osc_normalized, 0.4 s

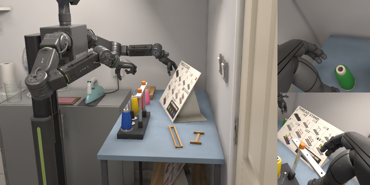R 410 -189 1141, 6 46 -88, 79 52 32, 57, tips 13 5 105, 20 74 105, 6 74 106, -8 34 56, -18 33 50. L 612 473 1015, 22 -20 -96, -62 -79 2, 59, tips 13 -4 104, 20 -75 105, 5 -75 105, -8 -34 56, -18 -33 50. Base. Camera 680 -1673 1449, -14 96 -25, 99 13 -3

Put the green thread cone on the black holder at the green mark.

[0.002, 0.001, 0.000, 0.000, 0.000, 0.000, -0.42, 0.000, 0.000, 0.000, 0.000, 0.000, 0.000, 0.000, 0.000, 0.000, 0.000, 0.000, 0.000, 0.000, 0.000, 0.000, 0.052, 0.035, -0.065, 0.010, -0.003, 0.021, -0.48, 0.000, 0.000, 0.000, 0.000, 0.000, 0.000, 0.000, 0.000, 0.000, 0.000, 0.000, 0.000, 0.000, 0.000, 0.000, 0.000, 0.000, 0.000]
